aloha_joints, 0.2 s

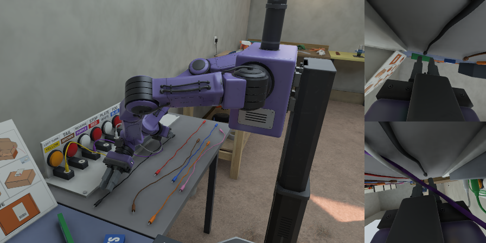R joints 80 -12 47 54 -39 -135 35, 467 -114 39, -10 -83 -54, 99 -12 0, 18. L joints 89 27 44 86 -74 -118 18, 486 356 39, 0 84 -54, -100 0 0, 18. Torso joints 804. Base. Camera -29 1000 634, 33 -86 -40, -93 -37 4
[1.550, 0.478, 0.775, 1.495, -1.294, -2.060, 0.309, 0.19, 1.403, -0.201, 0.822, 0.948, -0.673, -2.360, 0.604, 0.20, 0.804, 0.000, 0.000, 0.000]

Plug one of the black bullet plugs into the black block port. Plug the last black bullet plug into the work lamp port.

[1.549, 0.509, 0.768, 1.497, -1.330, -2.037, 0.282, 0.19, 1.421, -0.156, 0.820, 1.012, -0.698, -2.334, 0.605, 0.20, 0.804, 0.000, 0.000, 0.000]
